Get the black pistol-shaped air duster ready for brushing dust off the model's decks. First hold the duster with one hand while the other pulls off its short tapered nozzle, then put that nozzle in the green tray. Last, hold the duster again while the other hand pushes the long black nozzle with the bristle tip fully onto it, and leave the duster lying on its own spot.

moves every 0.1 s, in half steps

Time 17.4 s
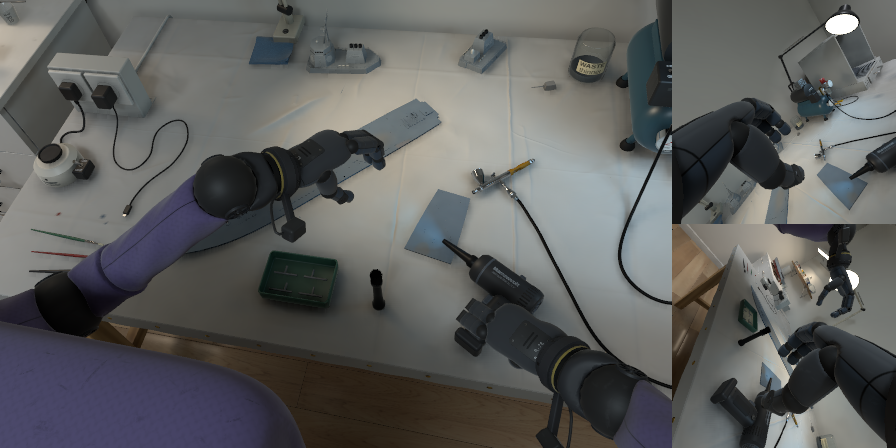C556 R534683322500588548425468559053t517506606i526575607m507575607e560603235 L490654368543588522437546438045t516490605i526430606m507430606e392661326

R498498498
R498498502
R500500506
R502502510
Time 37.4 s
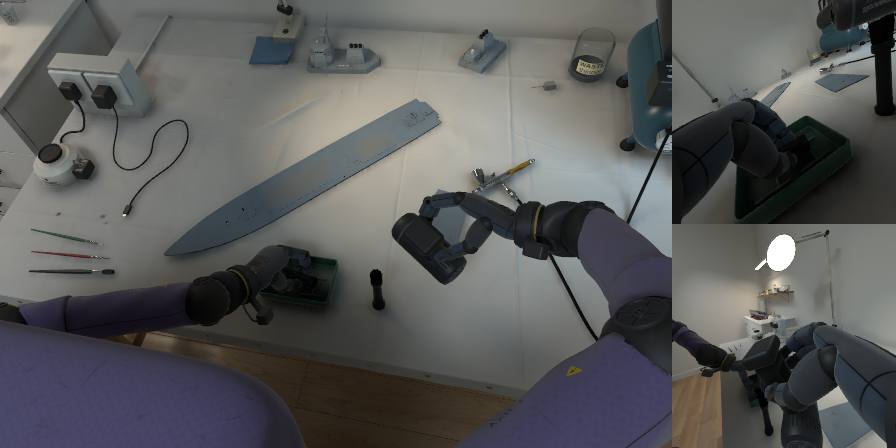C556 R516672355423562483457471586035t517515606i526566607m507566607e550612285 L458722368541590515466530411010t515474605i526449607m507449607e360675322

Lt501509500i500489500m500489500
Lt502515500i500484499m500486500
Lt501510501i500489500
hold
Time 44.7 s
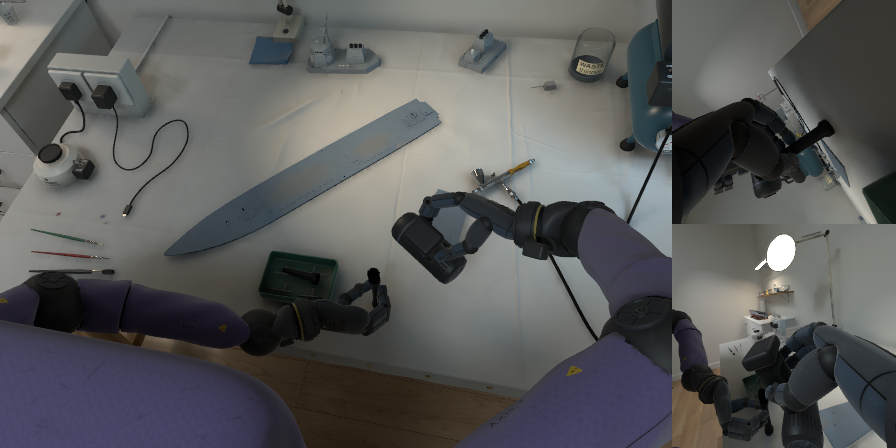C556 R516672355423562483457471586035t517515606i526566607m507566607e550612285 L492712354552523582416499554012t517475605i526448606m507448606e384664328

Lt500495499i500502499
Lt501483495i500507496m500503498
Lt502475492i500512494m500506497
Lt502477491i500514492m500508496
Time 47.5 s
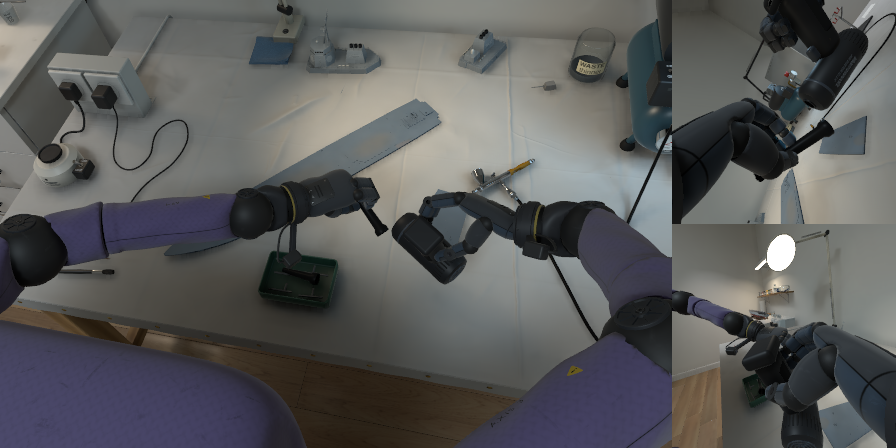C556 R516672355423562483457471586035t517515606i526566607m507566607e550612285 L488690386539582542417551478007t517472605i526450606m507450606e384645339

L495484528470488491500
L497486524470486491500
L499488516470486491500
L502492506474488491500
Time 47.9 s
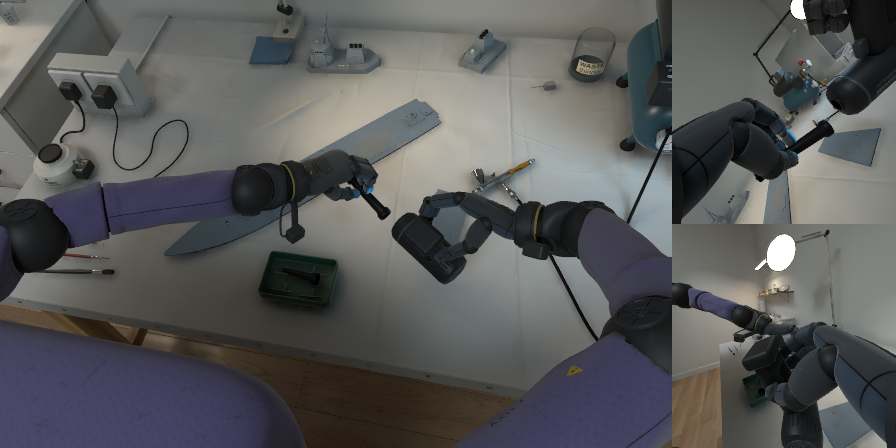C556 R516672355423562483457471586035t517515606i526566607m507566607e550612285 L489688391542587527424550458007t517472605i526450606m507450606e388639340

L504496496478490493500
L506500488484492495500e516502493
L504498488490496498500e510508492
L498500492e506504496
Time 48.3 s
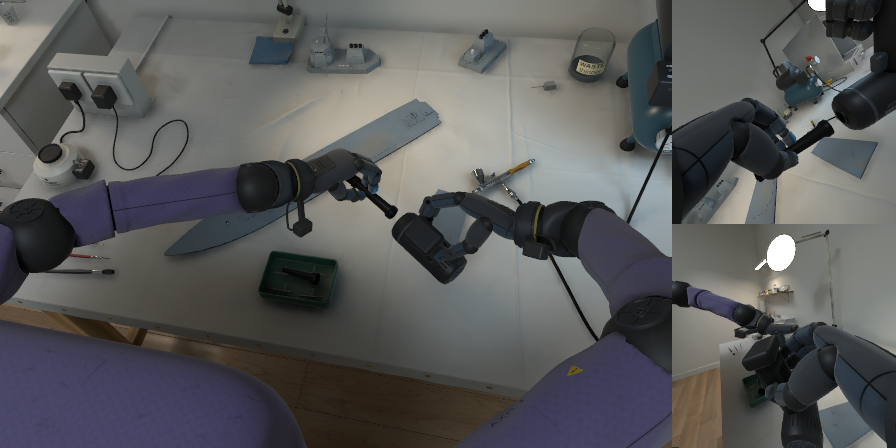C556 R516672355423562483457471586035t517515606i526566607m507566607e550612285 L490688390544588518428547448007t517472605i526450606m507450606e390639339

hold
hold
hold
hold
L494496496
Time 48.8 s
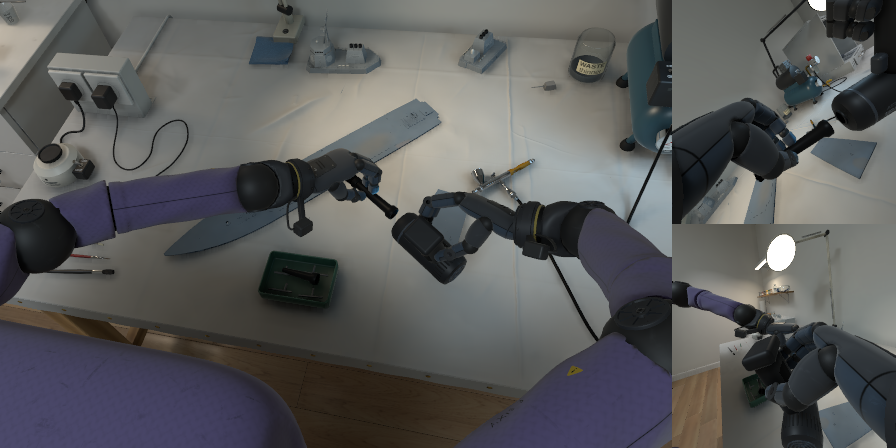C556 R516672355423562483457471586035t517515606i526566607m507566607e550612285 L491688390544588518428546448007t517472605i526450606m507450606e390639339

L494496494
L494496494
hold
hold
hold
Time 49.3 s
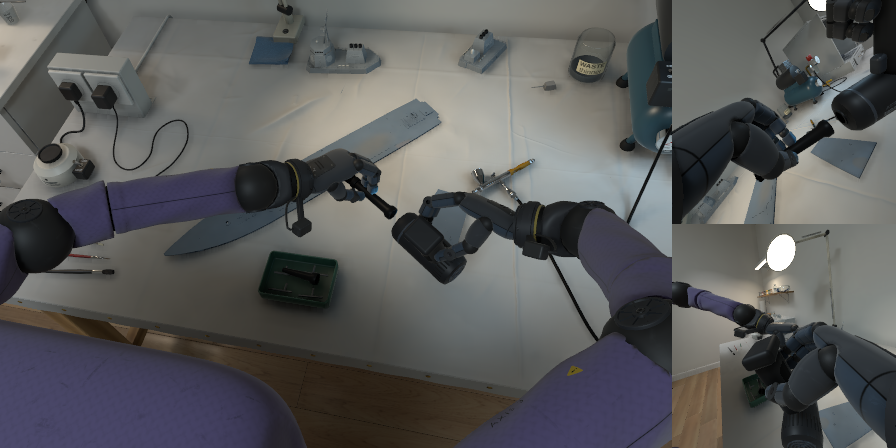C556 R516672355423562483457471586035t517515606i526566607m507566607e550612285 L490688389544588518429546448007t517472605i526450606m507450606e389639340

L502496490500504498500
L505494486500508498500
L505494486500506500500
L502494488498504500500
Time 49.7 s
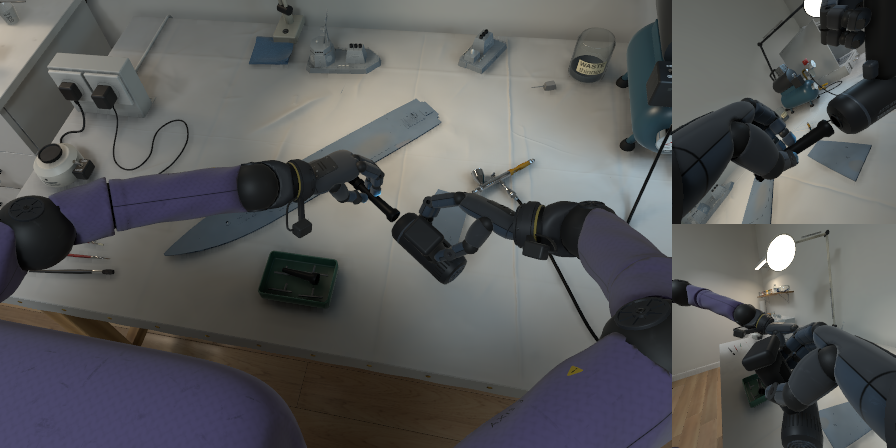C556 R516672355423562483457471586035t517515606i526566607m507566607e550612285 L492687388545588516427547450007t517472605i526450606m507450606e391637339

L503496486e508498496
L502496488e506510494
L505502484e508514492
L509502482i500514493m500508497e512512490
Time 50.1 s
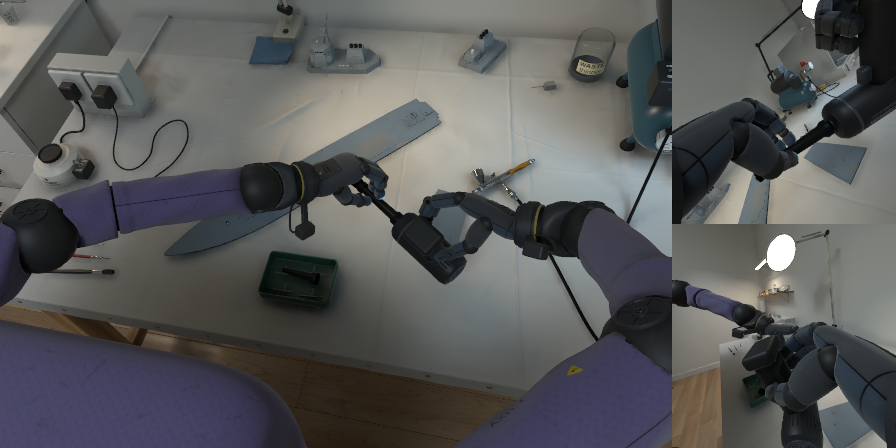C556 R516672355423562483457471586035t517515606i526566607m507566607e550612285 L493688386545588515426546451007t517472605i526451606m507450606e392638339

L509502484e512512490
L509500484e510510490
L505498486
hold
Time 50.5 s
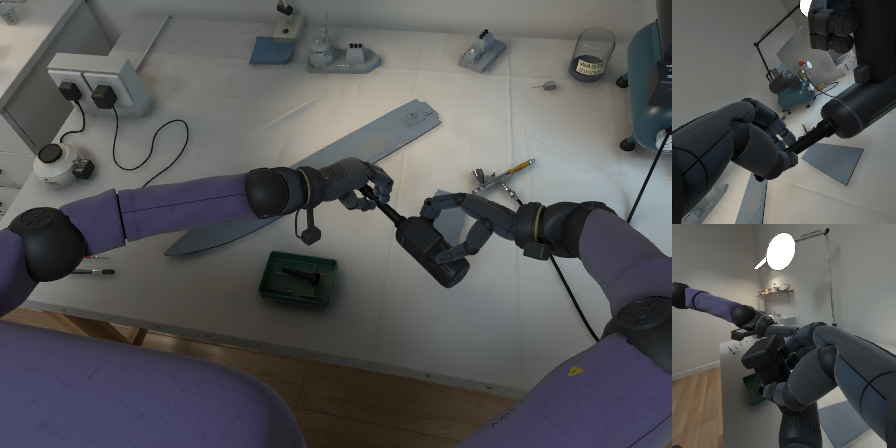C556 R516672354423562482457471586035t519515606i526565607m507565607e550612285 L495689385545588515426546450007t517472605i526450606m507450606e393641337

hold
L494492494
L490490500
L488490504
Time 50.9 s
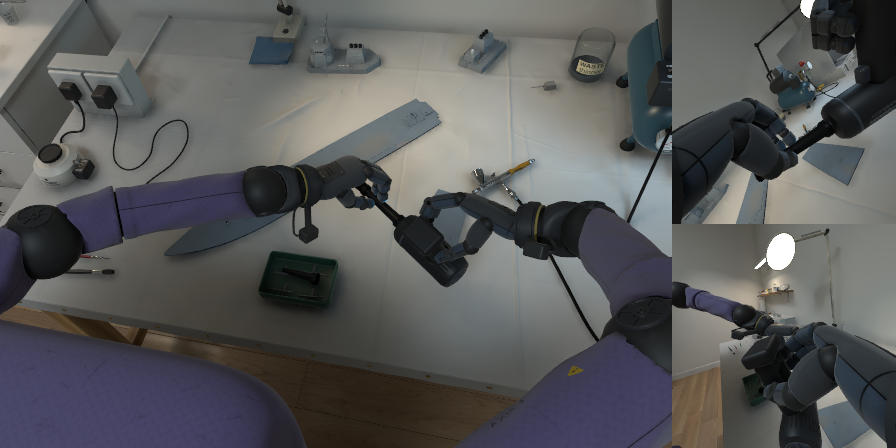C556 R516672354423562482457471586034t518515606i526565607m507565607e550612285 L494688386545588515426546451007t517472605i526450606m507450606e392640338

L486492503e496498502
L488494502e496502500
L492496500502500500500
hold
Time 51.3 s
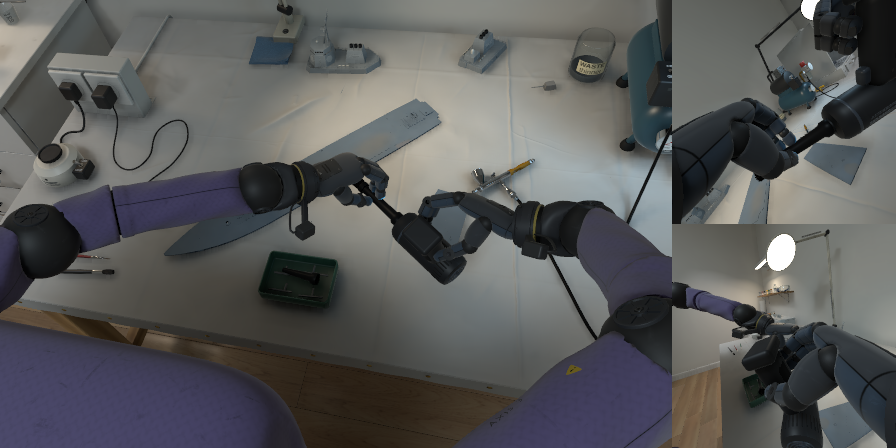C556 R516672355423562483457471586034t517515606i526565607m507565607e549612285 L493688386546588515426547451007t518472605i526450606m507450606e391640338

hold
L494498494t501482494i500511495m500506498
L496498492t500494498i500504498m500502499
Lt500501500i500499500m500499500e502506498
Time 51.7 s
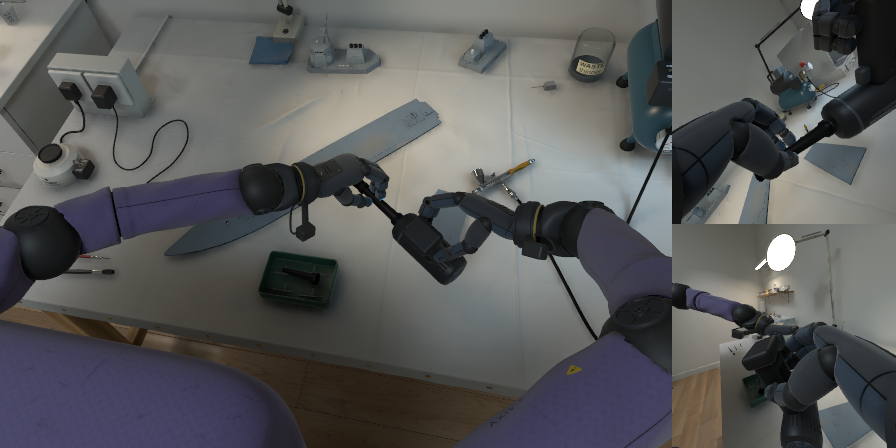C556 R516672355423562483457471586034t517515606i526565607m507565607e550612285 L493688386545588515426547451008t517473605i526450606m507450606e391641338

L496496494t500503500i500497500m500497500
Lt500504500i500495500m500495500
L494492494t500516500i500482500m500483500
Rt502538485 L490482492i500483500m500482500
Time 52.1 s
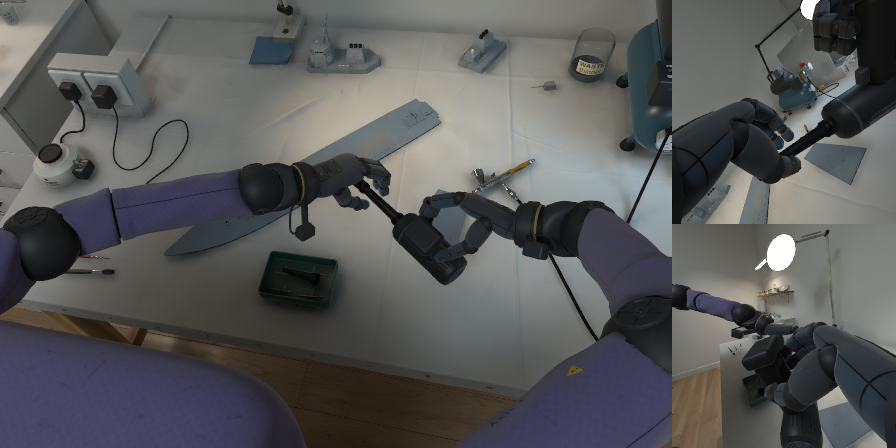C556 R516672355423562483457471586034t517515606i526565607m507565607e550612285 L493687386545588515426547451030t517483606i526438607m507438607e390641338

L482472491t499511500m500488500
L476462489t499504500
R500496498 L470452487
R512506494504498496500 L458442486
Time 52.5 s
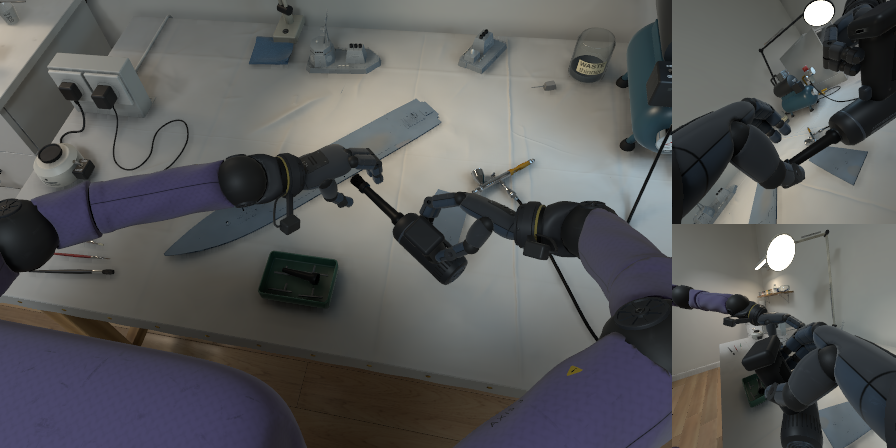C556 R516672355423562483457471586034t517515606i526565607m507565607e550612285 L489680385545588515426547451044t517490606i526430607m507430607e382641341

R528518493506498490500 L445438486
R546528492507498486500 L433440485
R559534488509498484500 L428446487
R565540487511498484500 L434452489
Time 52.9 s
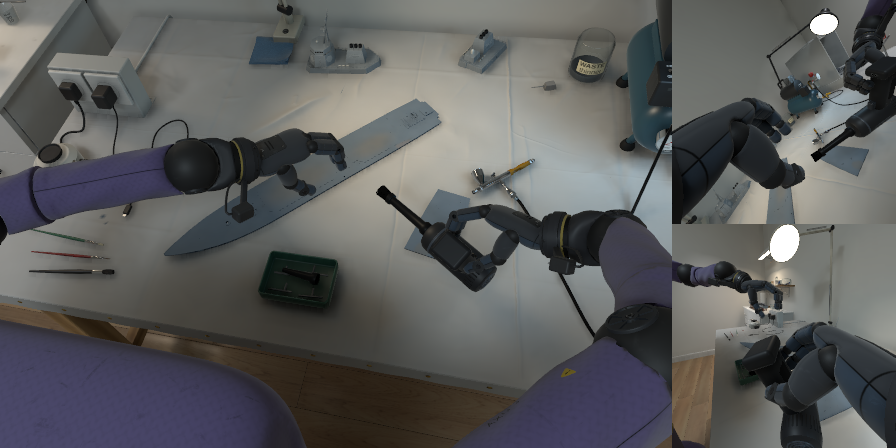C556 R528680353430570485453471583034t517515606i526565607m507565607e550616285 L474666382546588516426547451044t517490606i526430607m507430607e366638346

R567544487513498482500 L444462490
R567548487513496480500 L468478493
R563548484515496479500 L488492496
R549552482519498475500
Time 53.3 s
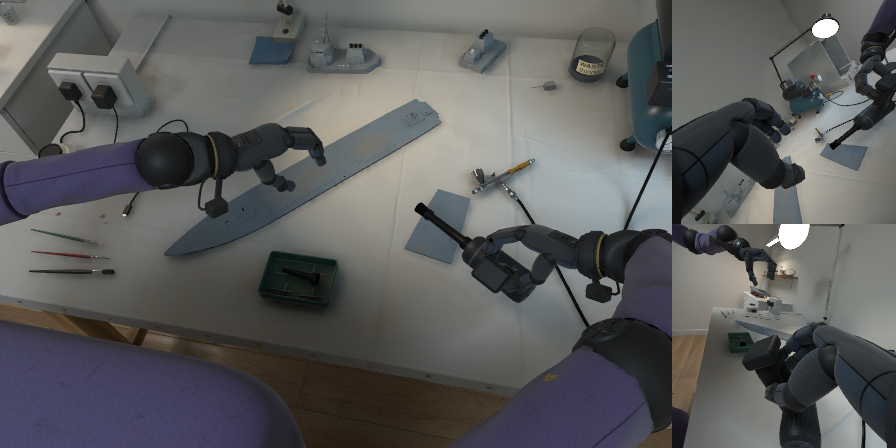C556 R543693350442581492447470579034t517515606i526565607m507565607e548626287 L468663381546588516426547451044t517490606i526430607m507430607e358636347

R531552481523498473500
R507546480525500473500
R487538479525500473500
R479528479527500473500
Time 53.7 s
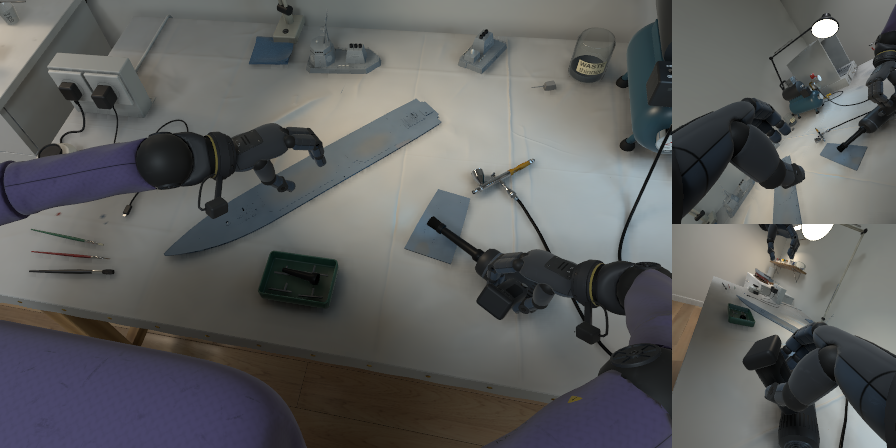C556 R545704347460591507440468573034t517515606i526565607m507565607e552626281 L468663381546588515426547451044t517490606i526430607m507430607e358636347

R479522479527500475500
R479518479527500475500
R479518481527500473500e517498463
R481520483529498473500
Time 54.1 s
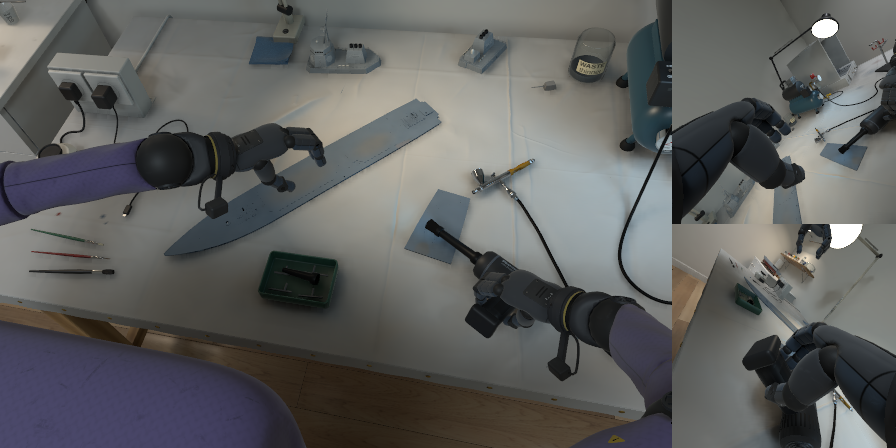C556 R542709344476594523435467568034t517515606i526565607m507565607e557623270 L468663381546588515426547451044t517490606i526430607m507430607e358636347

R483522483527498475500
R483522485527500475500
R484524487527500475500
R488522488525498479500
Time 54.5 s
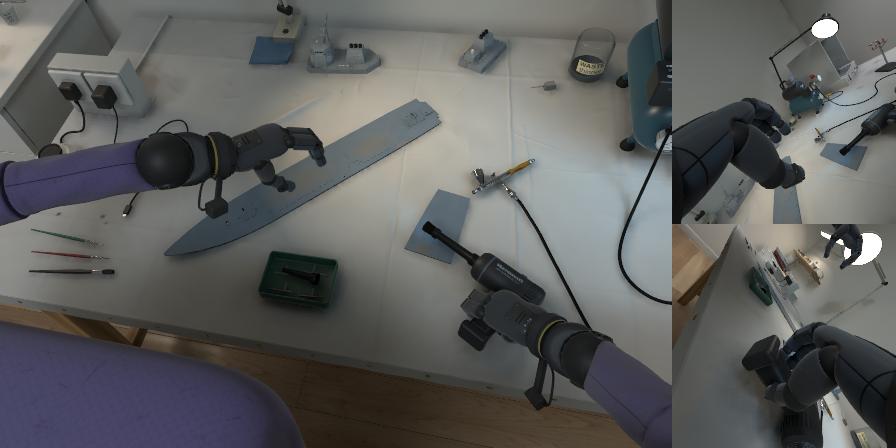C556 R539716341497590543427468561034t517515606i526565607m507565607e559628261 L468663381546588515426547451044t517490606i526430607m507430607e358636347

R490516490521498481500
R490514494517500485500
R492510496512500490500
R496502496508498494500
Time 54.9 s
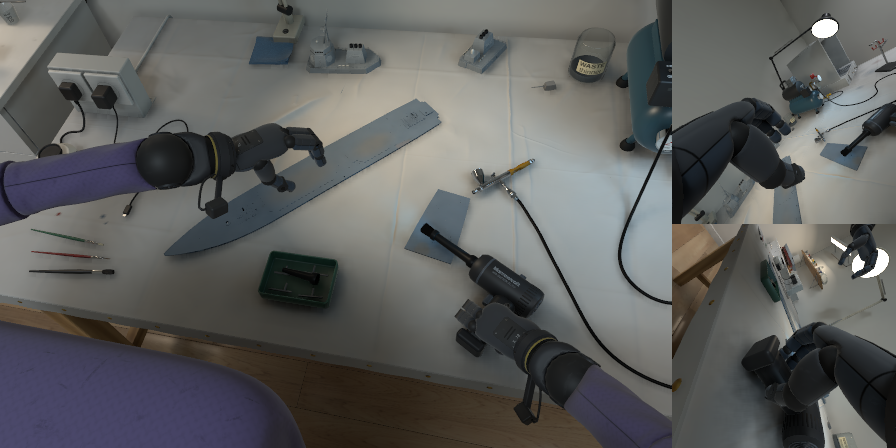C556 R538719340506585552424470558034t517515606i526565607m507565607e559634256 L468663381546588515426547451044t517490606i526430607m507430607e358636347

hold
hold
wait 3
L498496500
hold
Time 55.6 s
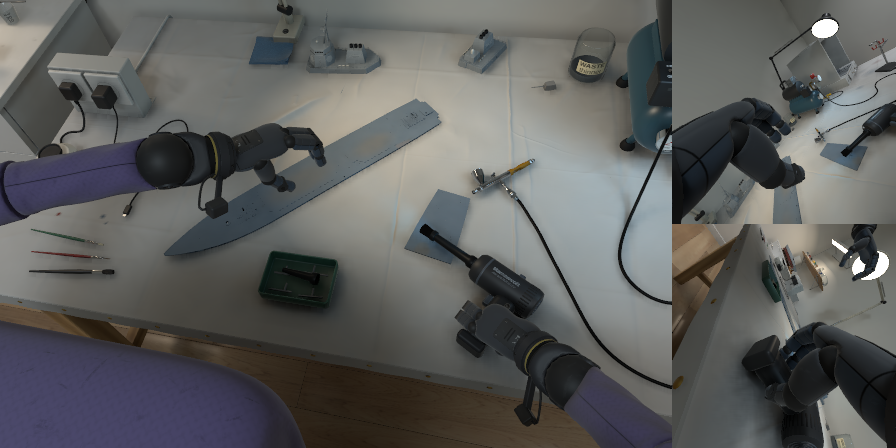C556 R538719340506585553424470557034t517515606i526565607m507565607e559634255 L468663381546588515426547451044t517490606i526430607m507430607e358635347

hold
L498498498
hold
R498498498500500500500t501530491i500480493m500489497
Rt500511498i500493498m500496499
Rt500499500i500501500m500501500
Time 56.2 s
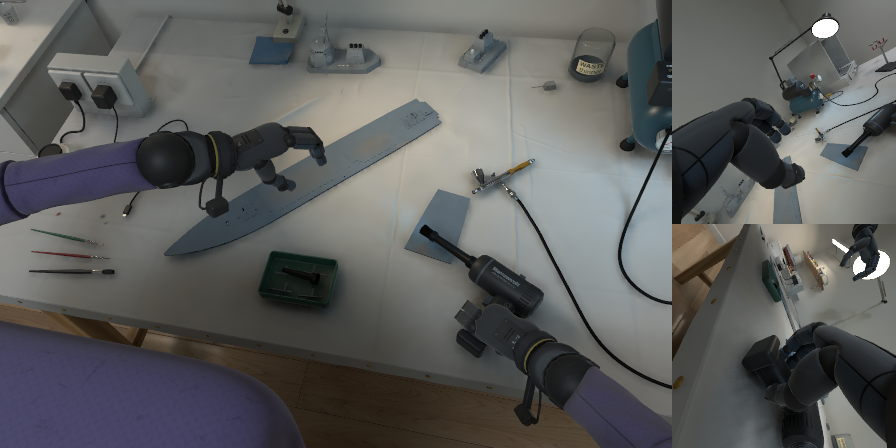C556 R538719340506585552424470557036t517515606i526566607m507566607e559634255 L468663381546588515426547451044t517490606i526430607m507430607e358635347

R498496498t500497500i500503500m500503500
Rt500496500i500505500m500505500
Rt500487499i500514500m500514500
Rt500489500i500509500m500511500
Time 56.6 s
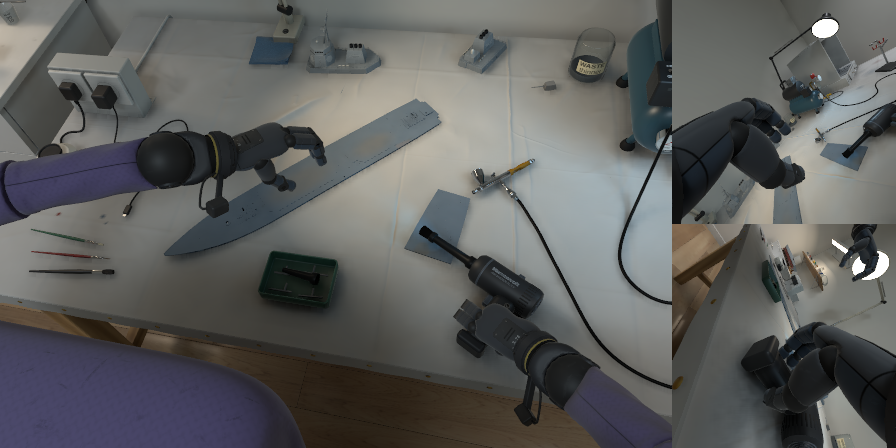C556 R538719340506585553424470557049t517508606i526573607m507573607e559634255 L468663381546588515426547451044t517490606i526430607m507430607e358635347

Rt500494500i500503500m500504500
Rt500501500m500498500
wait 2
R496494498
R496492496
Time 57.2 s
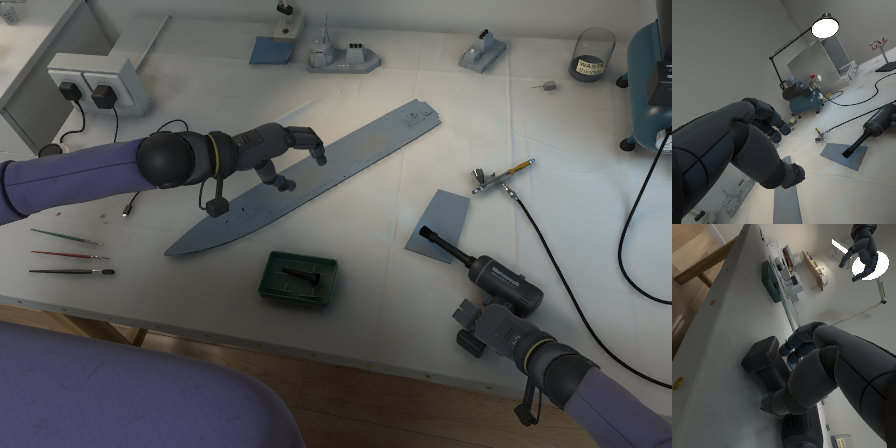C556 R538719340506585552424470557056t517504605i526576607m507576607e559634255 L469663381546588515426547451044t517490606i526430607m507430607e358635347

R496482490
R497470482
R497458476
R495450472
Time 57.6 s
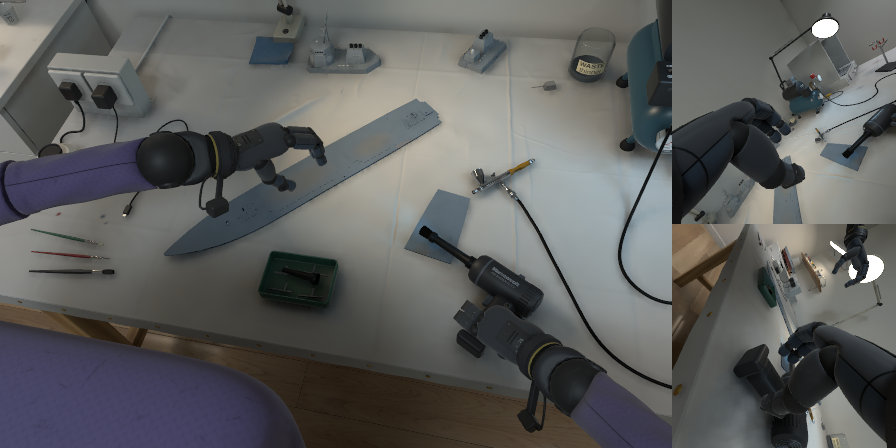C556 R538712336506585553423470557056t517504605i526576607m507576607e560630250 L469663381546588515426547451044t517490606i526430607m507430607e358635347

R503450478
R511454486
R514454493
R520460503
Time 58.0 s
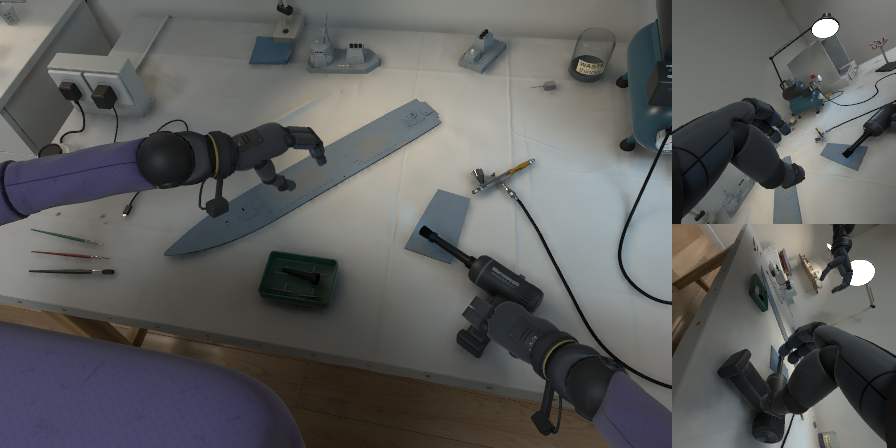C556 R540702334506585553424470557056t517504605i526576607m507576607e561624243 L468663381546588515426547451044t517490606i526430607m507430607e358635347

R535472521
R539484530
R519492517
hold
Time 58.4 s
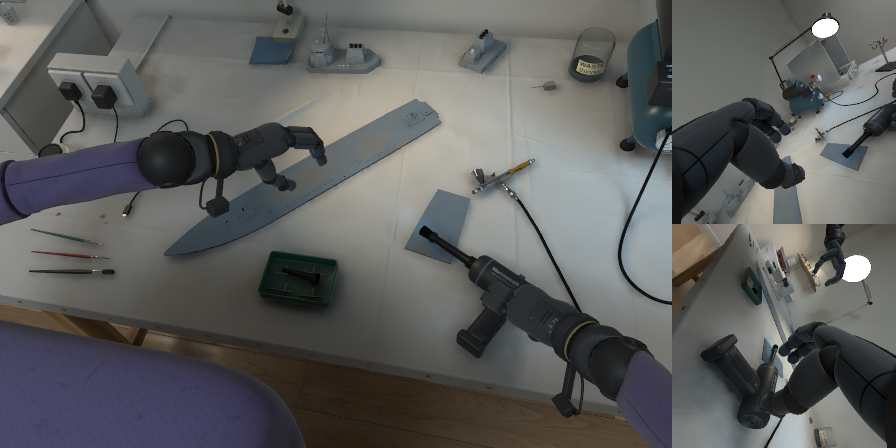C556 R546700338506585553424470557056t517504605i526576607m507576607e561621247 L469663382546588515426547451044t517490606i526430607m507430607e358635347

R498494498
hold
hold
hold
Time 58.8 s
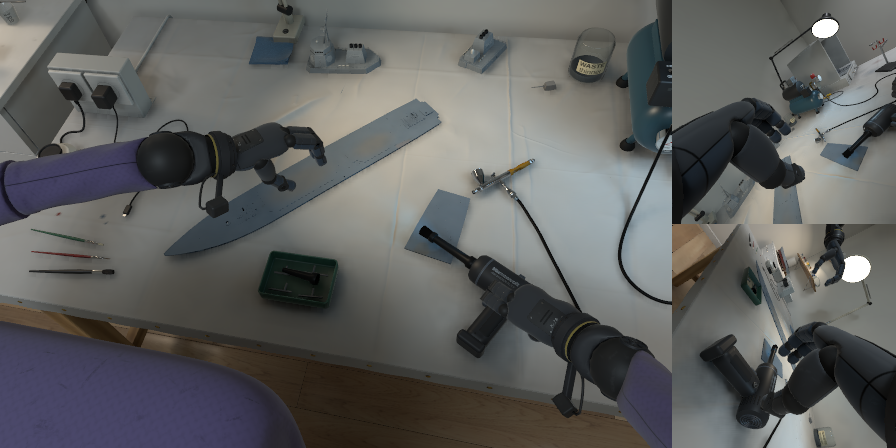C556 R546699338506585553424470557056t517504605i526576607m507576607e561621247 L468663381546588515426547451044t517490606i526430607m507430607e358635347

hold
hold
hold
hold
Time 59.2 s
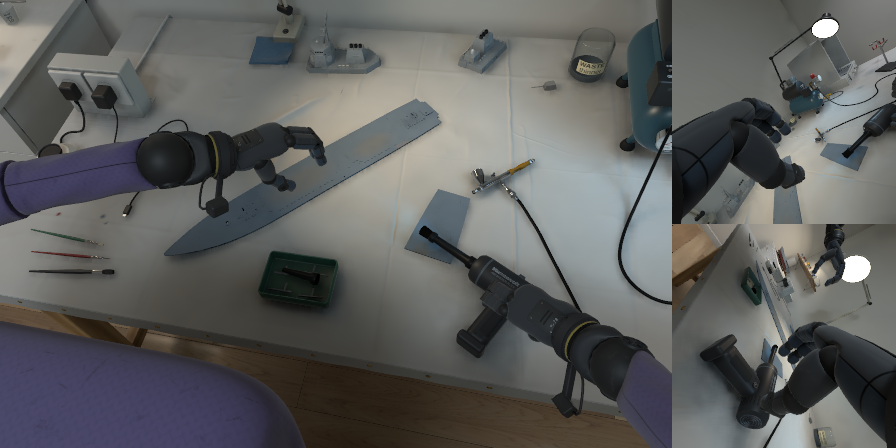C556 R546699338506585553424470557056t517504605i526576607m507576607e561621247 L468663381546588515426547451044t517490606i526430607m507430607e358635347

hold
hold
hold
hold
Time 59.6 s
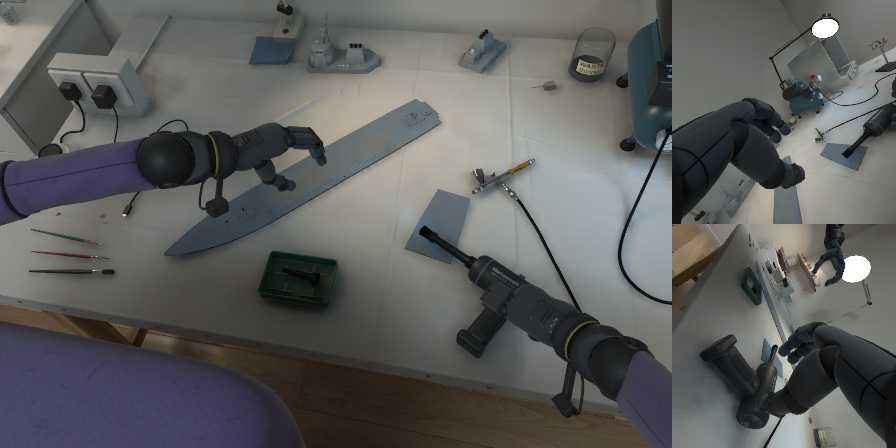C556 R546699338506585553424470557056t517504605i526576607m507576607e561621247 L468663381546588515426547451044t517490606i526430607m507430607e358635347

done
